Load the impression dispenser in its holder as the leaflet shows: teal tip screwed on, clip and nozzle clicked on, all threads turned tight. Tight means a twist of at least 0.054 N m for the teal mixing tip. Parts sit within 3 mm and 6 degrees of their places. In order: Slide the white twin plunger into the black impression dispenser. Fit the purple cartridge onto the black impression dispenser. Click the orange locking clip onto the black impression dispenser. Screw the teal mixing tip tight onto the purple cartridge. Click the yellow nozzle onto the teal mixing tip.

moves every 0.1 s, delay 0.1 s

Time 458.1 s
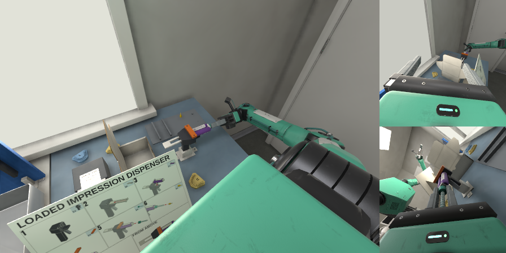C547 R522644382413496450468581549020e605615328 L382569292549517585584517448110e367613171 E460547

R499499499453498472500
R499499499454498472500
R499499499454498472500
R500499498453498472500
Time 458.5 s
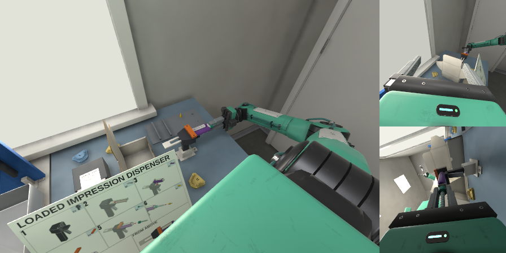C547 R521644382413497450506598483020e607608332 L382569292549517585584517448110e367613171 E460547

R500499498453498473500
R500499498453498473500
R500499498454498473500
R500499498454498472500
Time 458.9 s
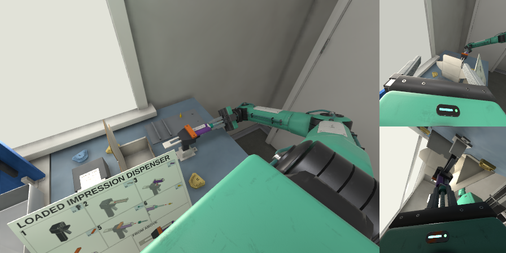C547 R522644381413497450540555427020e608601336 L382569292549517585584517448110e367613170 E460547

R500499499453498472500
R500499498453498473500
R500499498453498473500
R500499498455498474504
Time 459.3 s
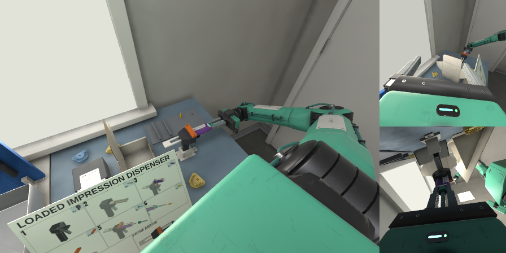C547 R521644381413497451549480415021e608597339 L382569292549517585584517448110e367613170 E460547

R500499498471498483500
hold
R500498498498500499500
hold
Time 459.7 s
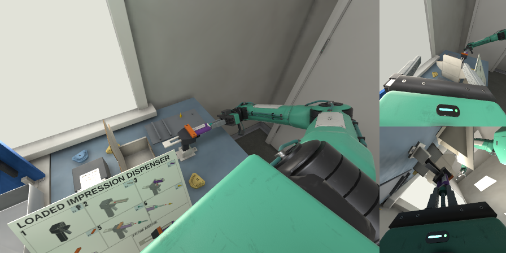C547 R522644381413498450542444429020e608594340 L382569292549517585584517448110e367613170 E460547

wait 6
R501498499
R501498499499500500524
R501498499
hold
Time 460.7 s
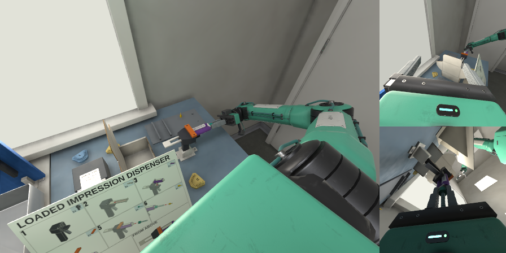C547 R522644381413498450542443429022e608594340 L382569292549517585584517448110e367613170 E460547

hold
R500499499504500502500
R501499499520500511500
R502499499537501521500
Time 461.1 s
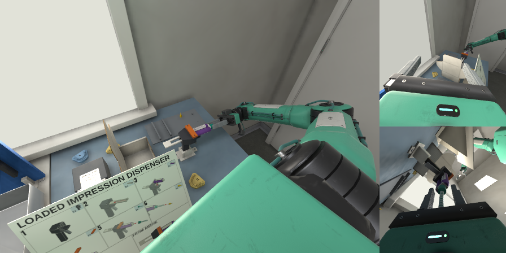C547 R522643381413498450543445428044e608594340 L382569292549517585584517448110e367613170 E460547

R502499500545501526500
R502499500547501527500
R502499500547502527500
R502499500547502527500
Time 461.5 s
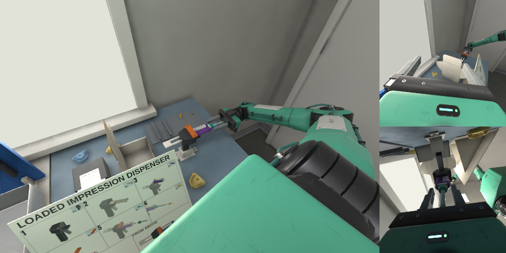C547 R522643382414498450550511414044e608598338 L382569292549517585584517448110e367613171 E460547

R502499499547501527500
R502499499548501527500
R502499500548502527500
R502499501544502525500
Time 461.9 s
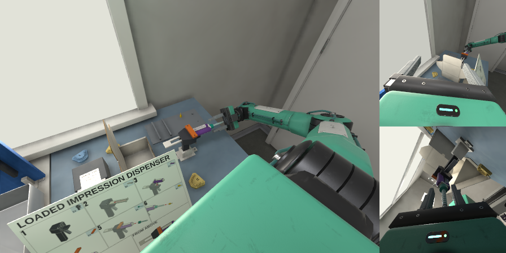C547 R523643382413498450529579446044e608602335 L382569292549517585584517448110e367613171 E460547

R502500506528501515500
R501501511511500505500
R499503516505500498500
R496505518507501494500
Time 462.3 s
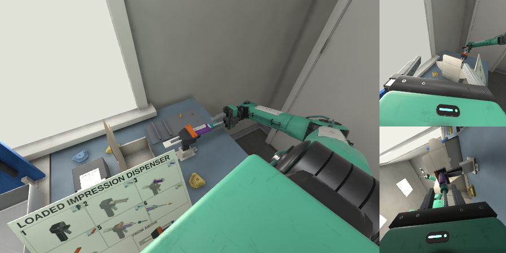C547 R524644385413498450507599485044e606607334 L382569292549517585584517448110e367613171 E460547

R492505518511501491500
R489506515514501489495
R487507514515501488500
R487507513515501488500
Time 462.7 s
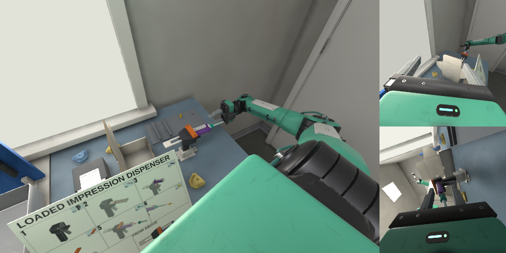C547 R521647393413516452518598500044e603605338 L382569292549517585584517448110e367613170 E460547

R487506513515501488500
R487506513515501488495
R486506513515501487500
R486506513515502488500
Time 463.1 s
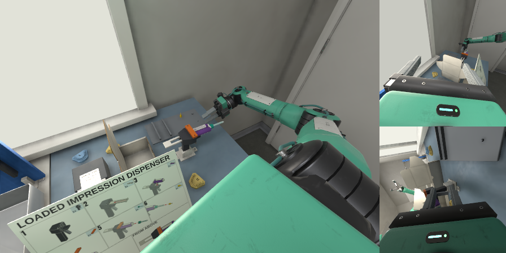C547 R515650399418540460535591520034e602602342 L382569292549517585584517448110e367613170 E460547

R485506514515502488500
R485506514515501488500
R484505515515501488500
R484505515515501488497
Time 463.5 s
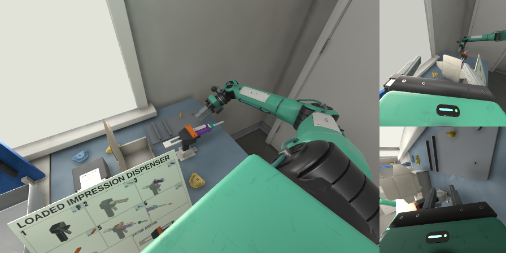C547 R509653405426562473551577538034e600599345 L382569292549517585584517448110e367613170 E460547

R483505516515501488500
R483506517515501488500
R481506517515501488500
R481505518515501488500
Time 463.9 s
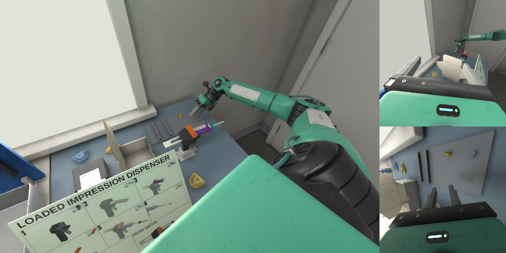C547 R502656413439578489563557553031e595598349 L382569292549517585584517448110e367613170 E460547

R481504518515501488500
R481505518516501488500
R482505518516501488500
R483504518515501488500
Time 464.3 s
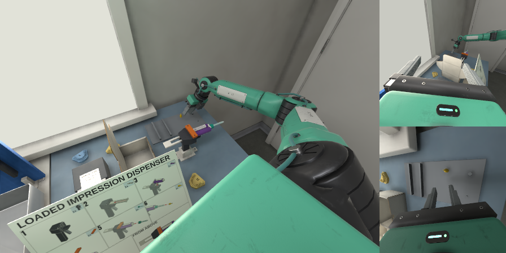C547 R493659421453588508572532562031e587599353 L382569292549517585584517448110e367613170 E460547

R485502516514502489500
R487502514513501490500
R490501510510500493500
R494499506506501495500
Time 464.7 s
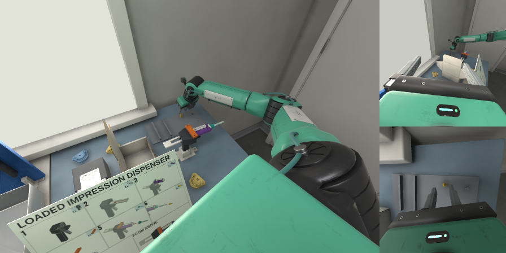C547 R487661428468591528576507564031e578600356 L382569292549517585584517448110e367613170 E460547

R498499502503501498500
hold
hold
hold
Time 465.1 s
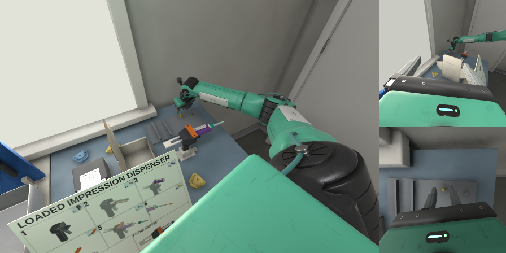C547 R485661430472590533577500564031e575601357 L382569292549517585584517448110e367613170 E460547

hold
R501499499
R501500499
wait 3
R501504499
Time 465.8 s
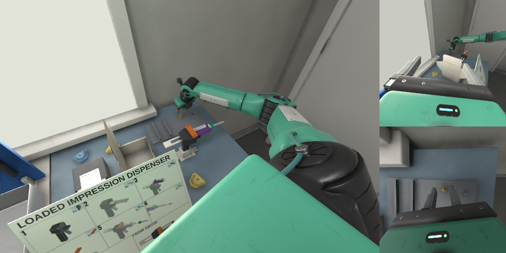C547 R485661430472590533577501564031e575601357 L382569292549517585584517448110e367613170 E460547

R501511499
R501519499
R501523499
R501520499
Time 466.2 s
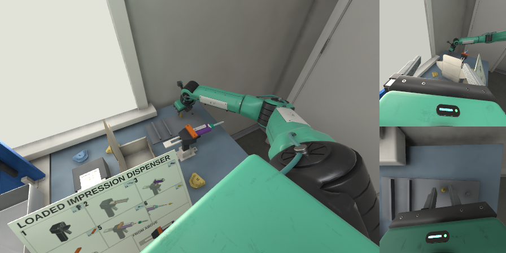C547 R485667430472590533577501564031e574603356 L382569292549517585584517448110e367613170 E460547

R501513499
hold
R500501498
R500499499
